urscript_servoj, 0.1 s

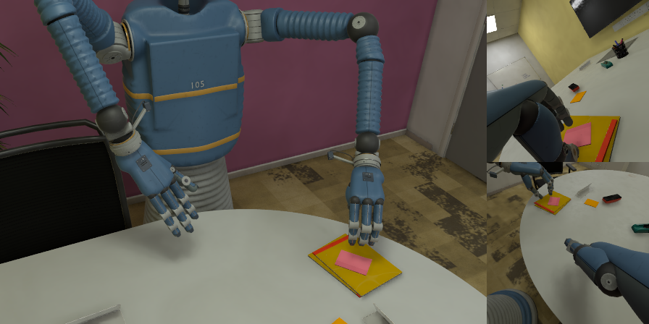R joints 143 27 2 120 -5 -19 -25, 482 -279 174, -49 15 -86, 83 37 -41, 43, tips 92 166 118, 46 225 160, 8 245 163, -30 232 155. L joints 106 33 27 86 -69 20 5, 836 246 76, 31 -22 -92, -76 52 -38, 44, tips 26 -40 198, 37 -110 199, 7 -110 199, -22 -111 194. Torso joints 274. Camera 1677 -615 1051, -75 40 -53, 45 89 3
servoj([2.4878, 0.4765, 0.0419, 2.0901, -0.0800, -0.3362, -0.4415]) # right
rq_move(183) # right
set_thumb([0.092, 0.166, 0.118]) # right
set_index([0.046, 0.225, 0.160]) # right
set_middle([0.008, 0.245, 0.163]) # right
set_ring([-0.030, 0.232, 0.155]) # right
servoj([1.8472, 0.5762, 0.4664, 1.4924, -1.2124, 0.3567, 0.0808]) # left
rq_move(181) # left
set_thumb([0.026, -0.040, 0.198]) # left
set_index([0.037, -0.110, 0.199]) # left
set_middle([0.007, -0.110, 0.199]) # left
set_ring([-0.022, -0.111, 0.194]) # left
set_torso([0.274])

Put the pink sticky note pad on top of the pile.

servoj([2.4887, 0.4773, 0.0415, 2.0918, -0.0802, -0.3332, -0.4418]) # right
set_index([0.047, 0.229, 0.154]) # right
servoj([1.9475, 0.6174, 0.4239, 1.5839, -1.2253, 0.3160, 0.0809]) # left
rq_move(169) # left
set_thumb([0.027, -0.036, 0.198]) # left
set_index([0.037, -0.114, 0.199]) # left
set_middle([0.007, -0.114, 0.199]) # left
set_ring([-0.022, -0.114, 0.194]) # left
